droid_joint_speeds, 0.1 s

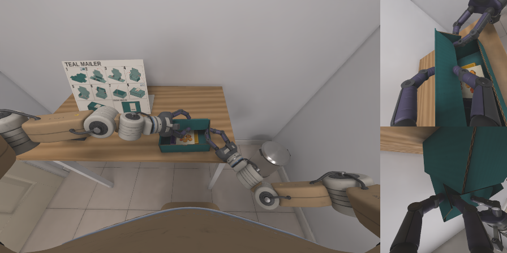R joints 34 34 -103 100 61 -9 -53, 433 -89 970, 85 53 2, -53 85 0, 0, tips 0 -5 144, 0 8 147. L joints 69 36 -91 114 -18 -28 117, 441 9 1016, 48 -71 -51, -72 1 -69, 31, tips 0 27 146, 0 -20 145. Torso joints 571. Base. Head 0 52. Camera 92 0 1434, 62 0 -79, 0 -100 0

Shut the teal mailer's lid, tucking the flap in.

[0.00, 0.00, 0.00, 0.00, 0.00, 0.00, 0.00, 1.00, 0.000, 0.000, 0.000, 0.000, 0.000, 0.000, -0.01, -0.06, 0.01, -0.12, 0.00, 0.06, -0.02, 0.90, 0.000, 0.000, 0.000, 0.000, 0.000, 0.000, 0.000, 0.000, 0.000, 0.00, 0.00, 0.00]
